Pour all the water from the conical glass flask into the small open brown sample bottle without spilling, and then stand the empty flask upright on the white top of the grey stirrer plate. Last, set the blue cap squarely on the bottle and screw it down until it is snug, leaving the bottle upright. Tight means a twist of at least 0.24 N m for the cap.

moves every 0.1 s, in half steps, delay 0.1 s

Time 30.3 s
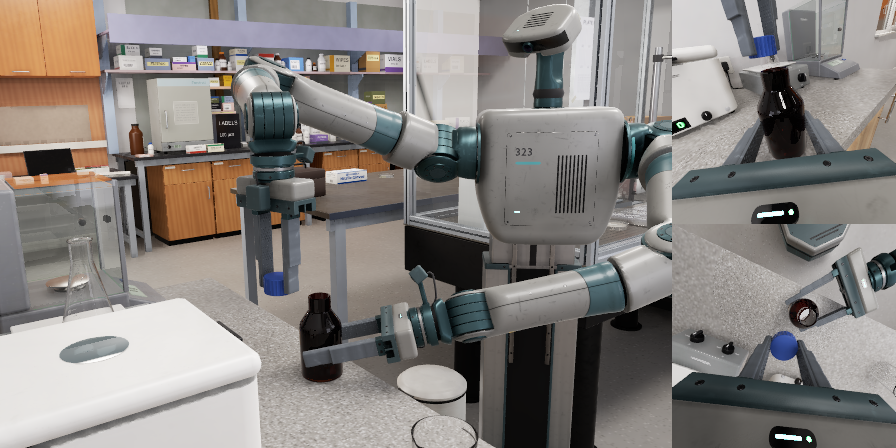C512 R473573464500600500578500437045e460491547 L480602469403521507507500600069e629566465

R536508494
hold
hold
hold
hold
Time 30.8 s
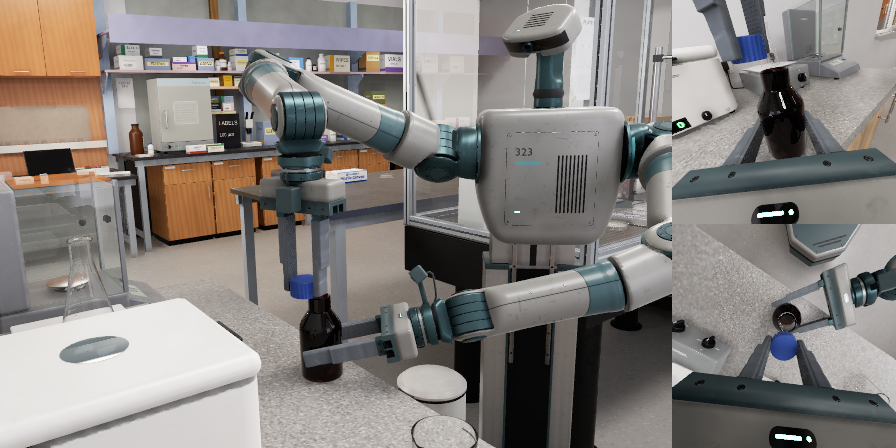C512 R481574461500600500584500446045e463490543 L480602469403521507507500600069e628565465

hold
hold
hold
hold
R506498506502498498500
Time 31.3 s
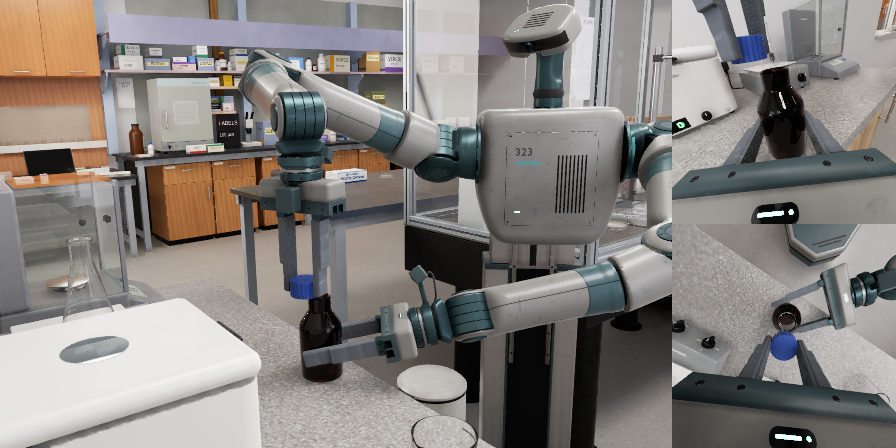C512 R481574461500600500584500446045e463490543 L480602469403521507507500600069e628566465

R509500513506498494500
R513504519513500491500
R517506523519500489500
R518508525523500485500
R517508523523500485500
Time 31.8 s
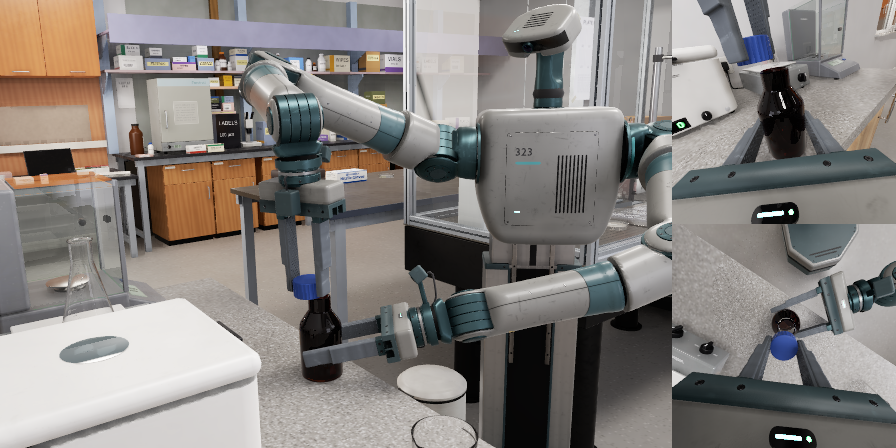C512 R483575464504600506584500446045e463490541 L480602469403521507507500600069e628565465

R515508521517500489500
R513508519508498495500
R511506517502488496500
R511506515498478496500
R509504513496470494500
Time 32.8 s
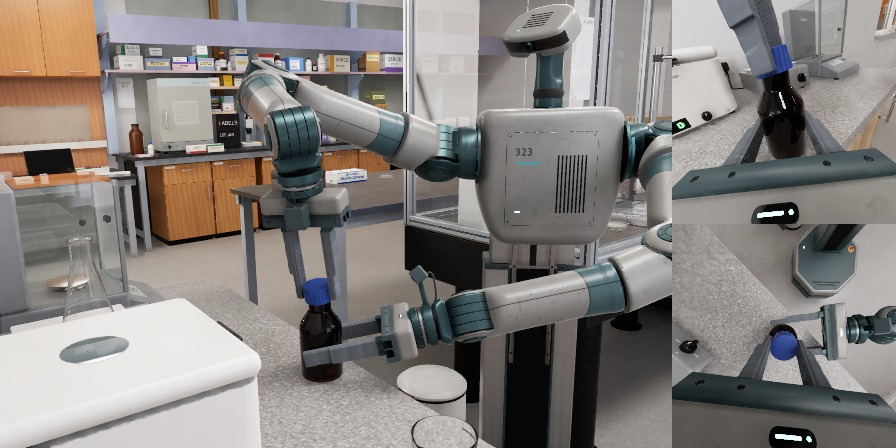C512 R486579469509599514596495472045e461495542 L480602469402521507507500600069e629566465

R504500504479464509500
R502504502481464509500
R502506500486466507500
R502510500492468505500
R502512500496478504500
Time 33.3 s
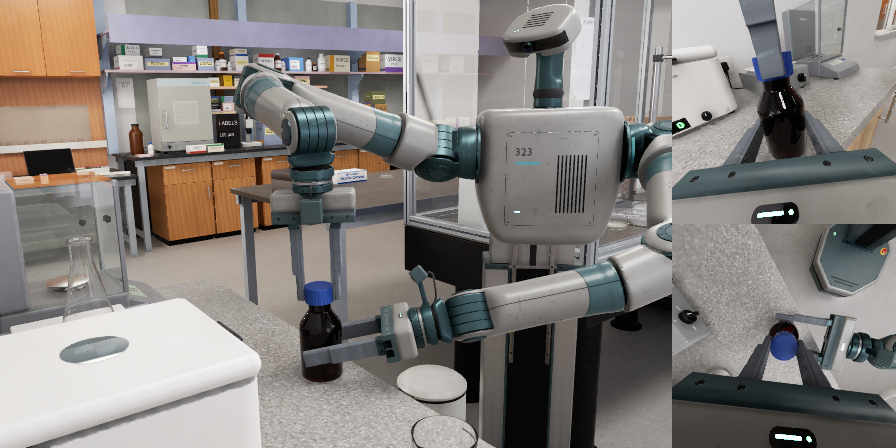C512 R486580469501600501600499498045e459496547 L480602469403521507507500600069e628565465

R502510502498488502500
R502506502
R502502502
hold
hold
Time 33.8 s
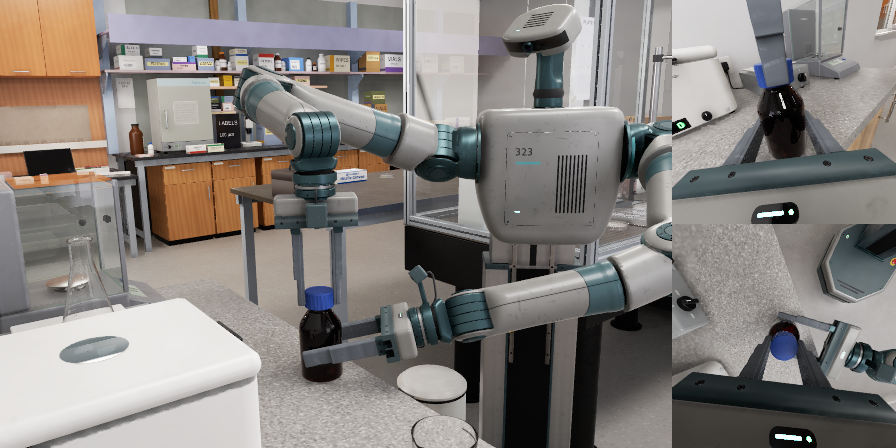C512 R486582469500600500600500506045e458496547 L480602469403521507507500600069e628566465

R502502502500544500500
R502502502500590500500e504494496
R502502502500624500500
R502502502500634500500
R502502502500636500500e508486495
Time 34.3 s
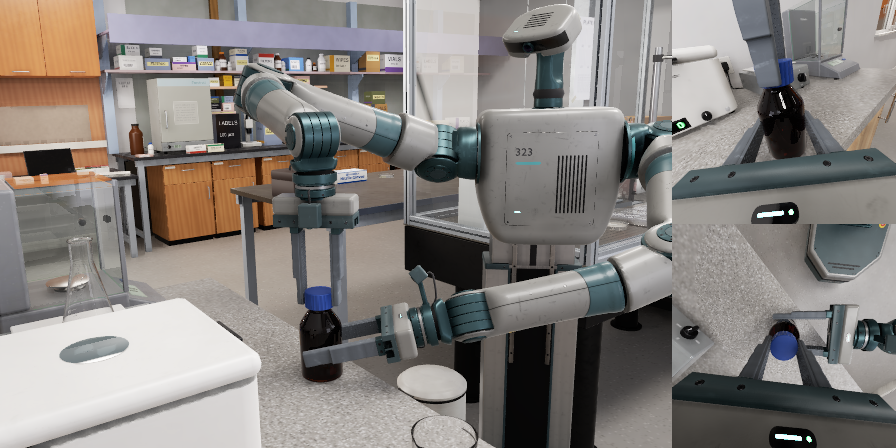C512 R486582469500600500594500466045e459495547 L480602469403521507507500600069e628566465

R502502502500636500500
R502502502500636500500
R500502502500638502500
R500502502500638502500e513478491
R500502502500638502500
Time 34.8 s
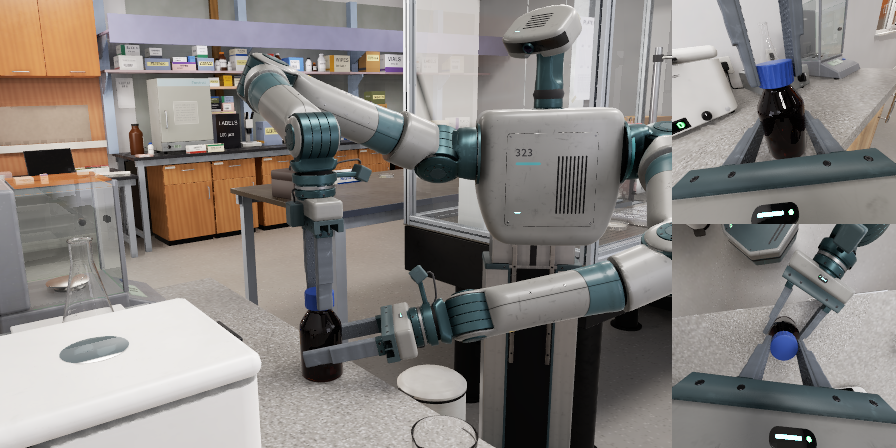C512 R486582469501600500513500401045e462489547 L480602469403521507507500600069e628566465

R500502502500636500500
R500502502500636500500
R502502502500638500500
R502502502500638502500e521472485
R502502502500638502500
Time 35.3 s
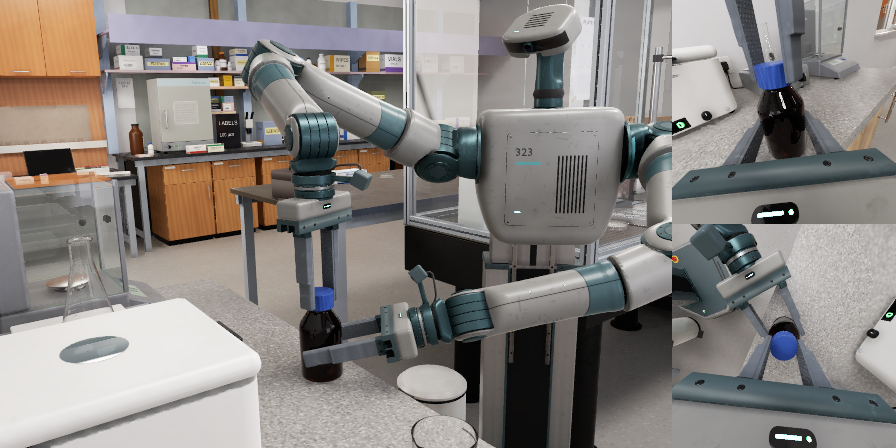C512 R486582469501600500430500429045e465484546 L480602469403522507507500600069e628565465

R502502502500636500500
R500502504500636500500
R500502504502638500500
R502502502502638500500
R502502502502638500500
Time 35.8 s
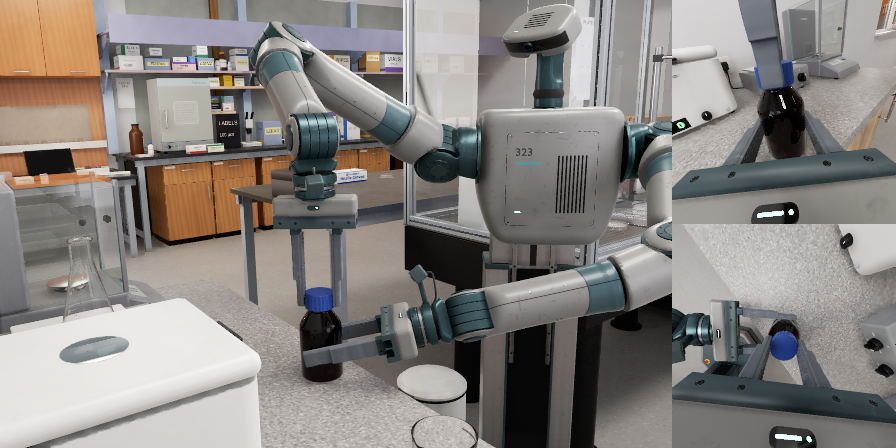C512 R486582469501600499402501521045e470476544 L480602469403521507507500600069e628565465

R502502502502636500500
R502502502500636500500
R502502502500632500500e548464471
R502502502500630500500e542472473
R502502502500626500500e530484478
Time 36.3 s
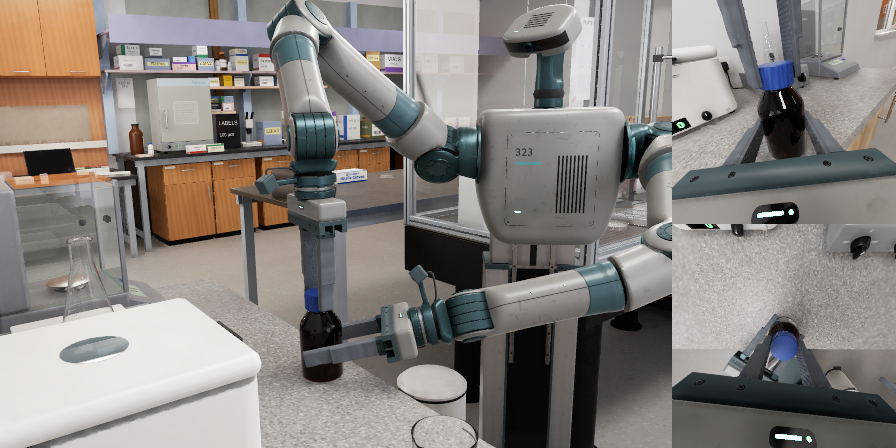C512 R486583469501600500465501594045e480466539 L480602469403521507507500600069e628566465

R502502502502624500500e515494483 L502496504
R502502502500616500500e501504490
R502502502500604500500e486514497
R502502502500584500500e478522503
R502502502500564500519e476524504
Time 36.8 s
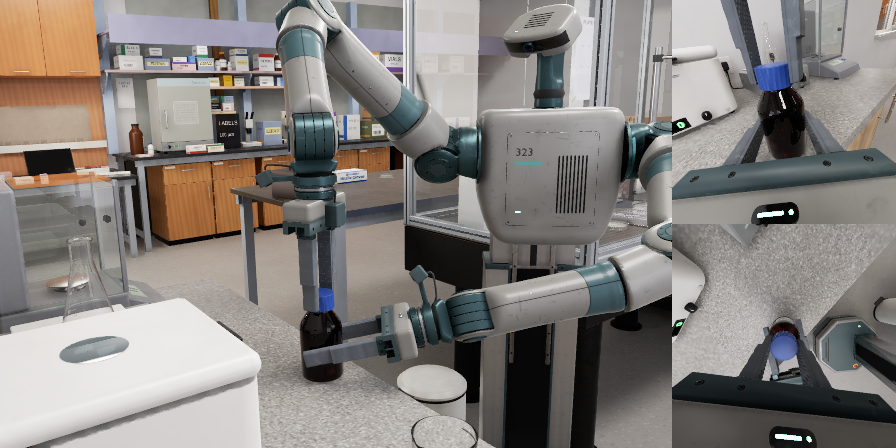C512 R486583469501600500550500587045e483464538 L480602469403521507507500600069e628565465

R500502502500540500500e480520503
R502500500500522502500
hold
hold
hold
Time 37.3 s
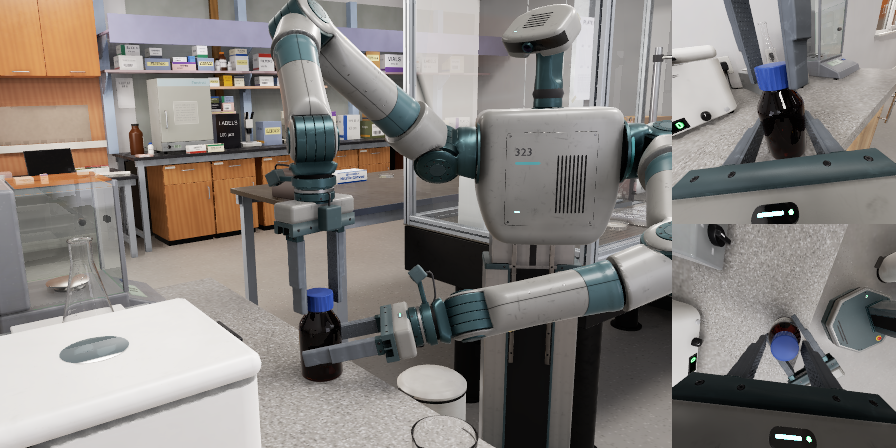C512 R486583469500600500574500567064e481466538 L480602470403521507507500600069e628565465

hold
hold
R504498502500458498500e447554521
R504498502500418500500e424578529
R500498504498388500500
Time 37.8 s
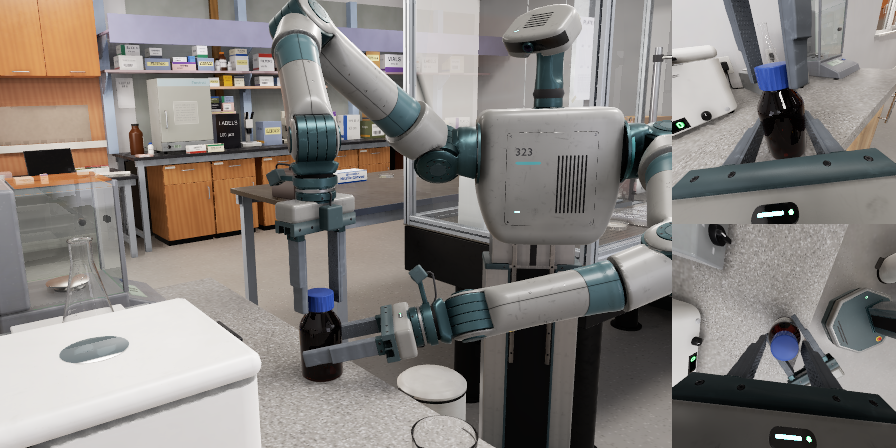C512 R487583469500600500565499576064e474472541 L480602470403521507507500600069e628565465

R498496504498380500500
R502496502500378500500
R504496500500378500500e472542504
R504498500500378500500
R502498502498378500500
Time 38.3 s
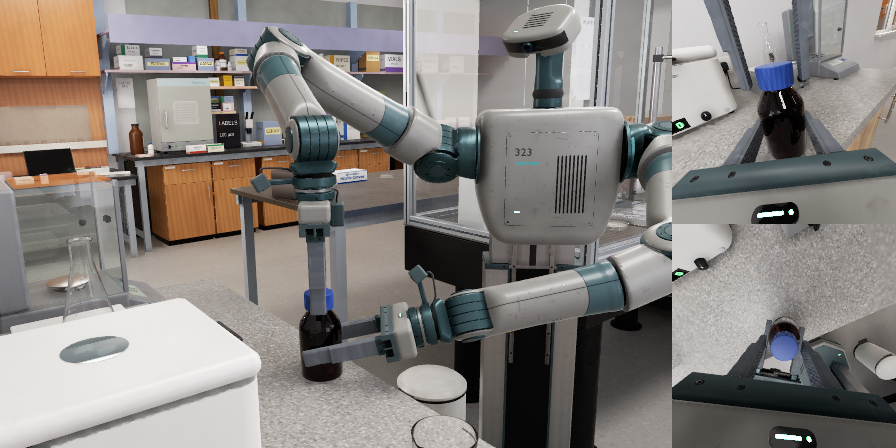C512 R486583469500600500491500600064e467480544 L480602470403521507507500600069e628565465

R502498504498378500500
R504496504498378500500
R502496502500378502500
R504496500500380500500
R502498502500392500500
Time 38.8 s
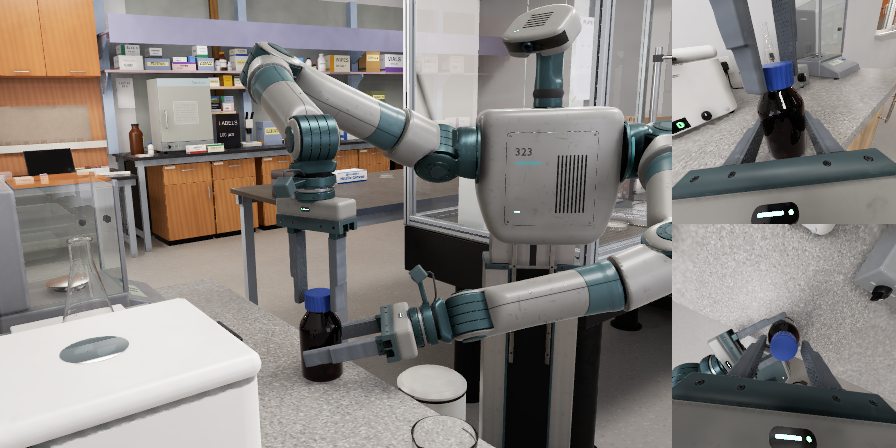C512 R486583469500600500415501553064e463486546 L480602470403521507507500600069e628565465

R502498502500410500500
R502498502500432500500
R504498502500452500500
R504496502500472500500
hold
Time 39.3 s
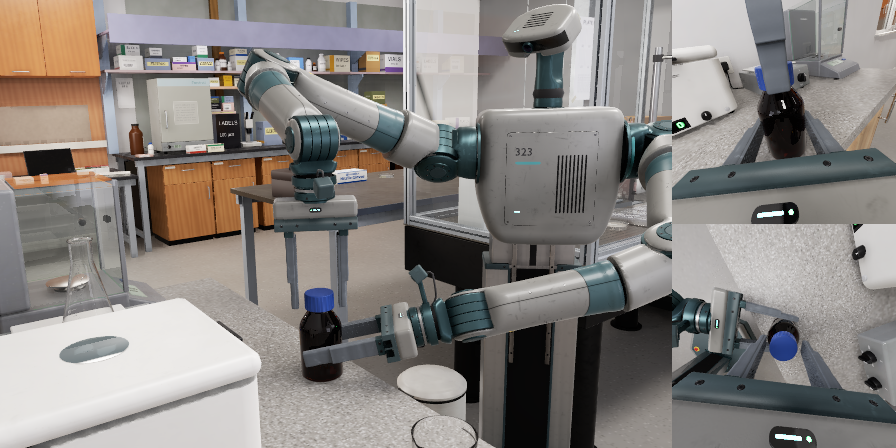C512 R486583469500600500400500492064e462489546 L480602470403521507507500600069e628565465

hold
R502498502498500500460
R502498502500500500460
R502498502500500500460
R502498502500500502490
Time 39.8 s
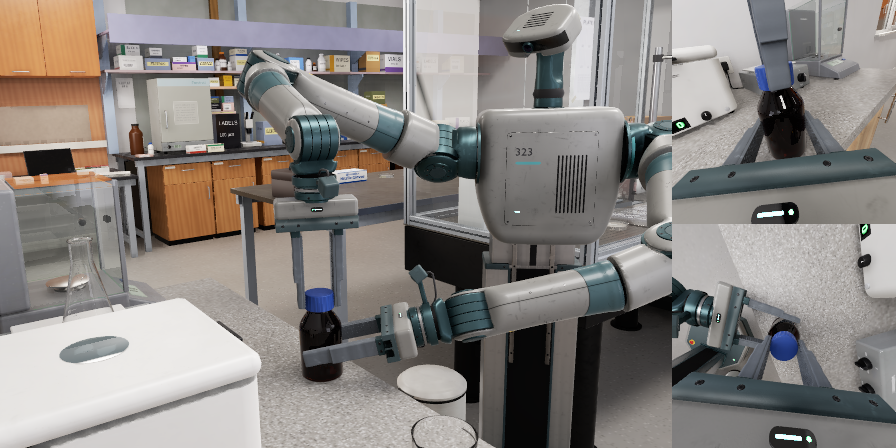C512 R486583469501600500401501487046e461490547 L480602470403521507507500600069e628565465

R502498502500508502490
R502498502500542500490e502500494
R502498502500580500500
R502498502500608500500
R502498502500620502500e515478489
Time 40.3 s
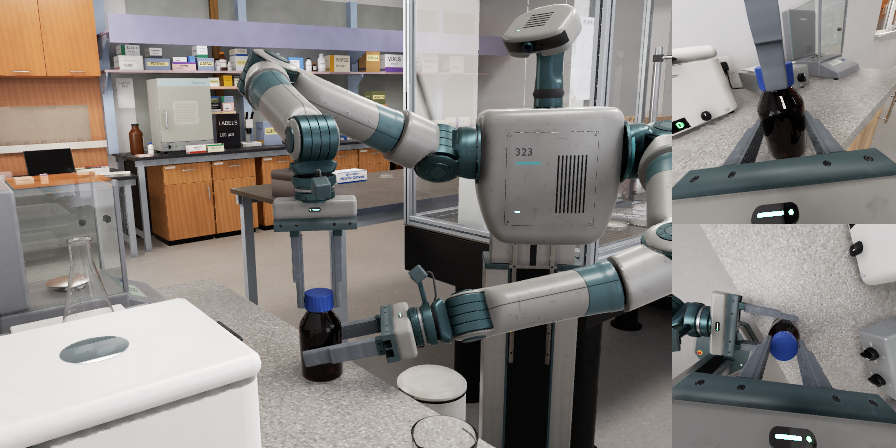C512 R486583469501600500400501507046e462489547 L480602470403521507507500600069e628565465

R504498500500624502500
R502498500500624500500
R502498500500624500500
R502498502500624502500e523472487
R502498502500624502500
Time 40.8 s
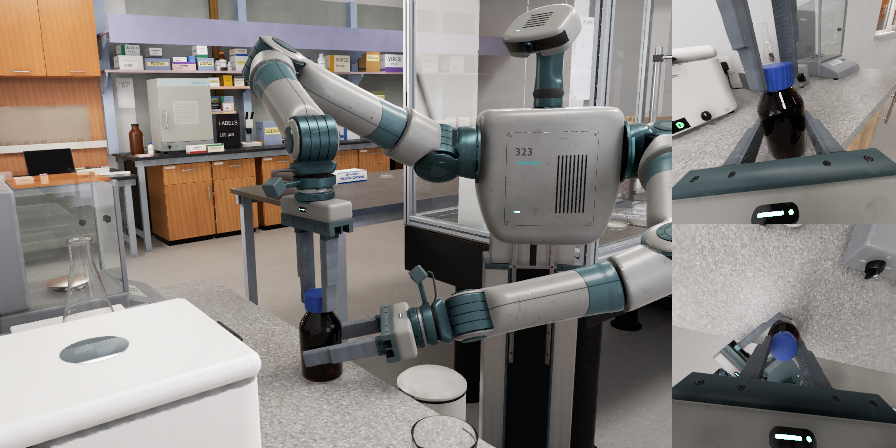C512 R486583469501600500444500583046e466483545 L480602470403521507507500600069e628565465

R502498502500622502500
R502498500500608502500
R502498500500592502500
R502498500500570502500
R502498502498550502500e511490491
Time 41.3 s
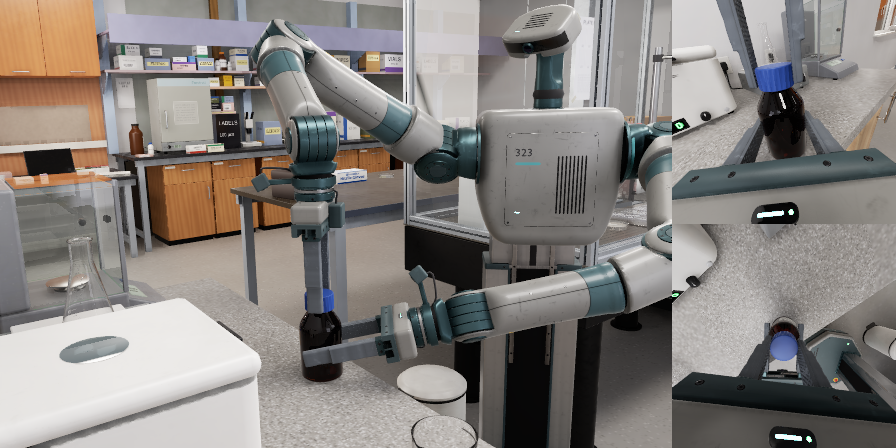C512 R486583469501600500524499597046e471476543 L480602470403521508508500600069e629566465

R502498502498530502500
R500498500498518502500 L502496500
hold
hold
hold
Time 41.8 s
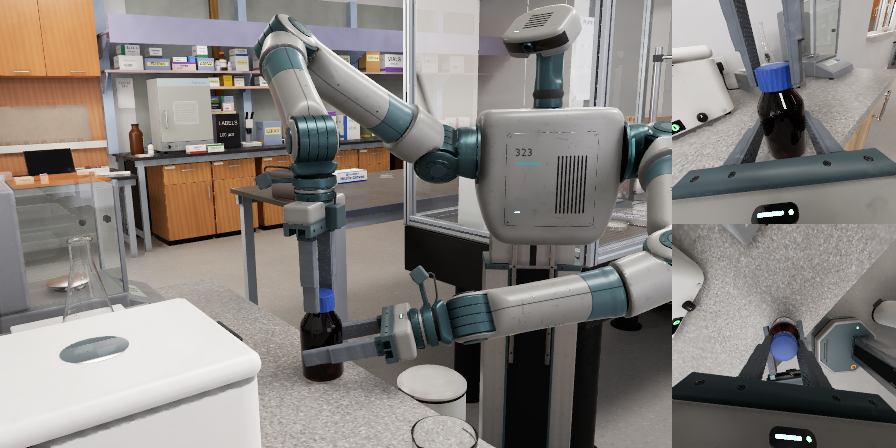C512 R486583469501600501542499591046e472474542 L480602470403522511511500599069e629569466

hold
R500498500
hold
hold
hold
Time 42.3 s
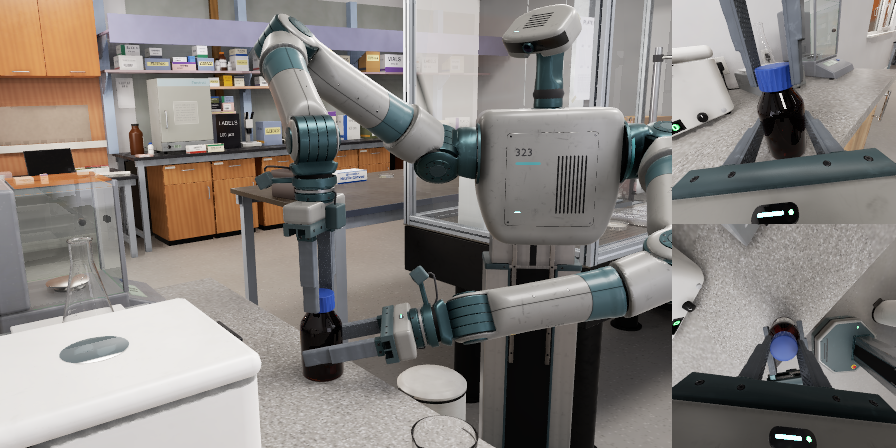C512 R486583469501600500542499591046e472474542 L480602470403521511511500599069e629569466

hold
hold
hold
hold
hold
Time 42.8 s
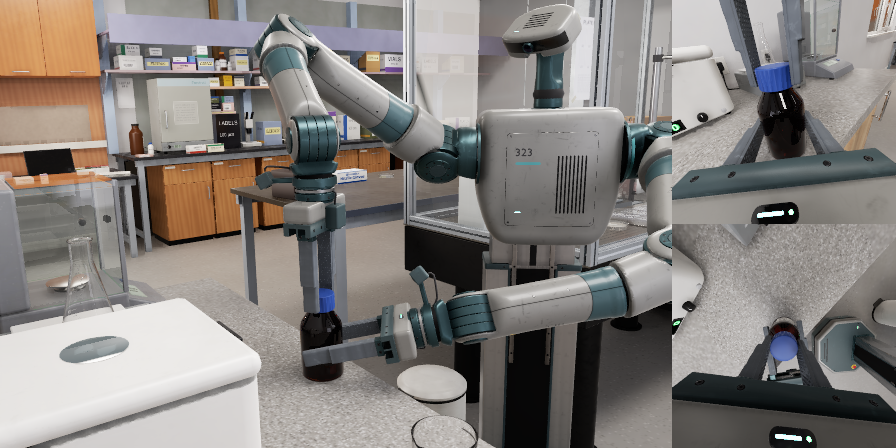C512 R486583469501600500542499591046e472474542 L480602470403521511511500599069e629569466

hold
hold
L500496498500490502536
hold
hold
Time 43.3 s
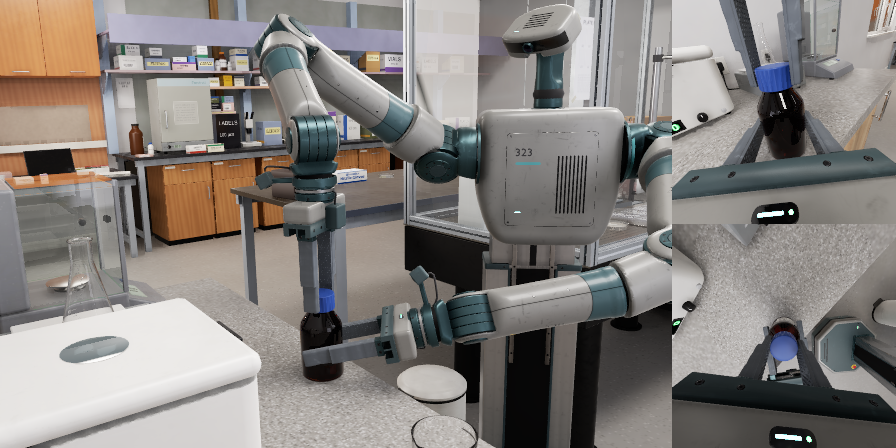C512 R486583469500600500545500589046e473474542 L480602470403521510510500599090e629568465

L502498500
L510494501
L522486499
L546472497
L574456497
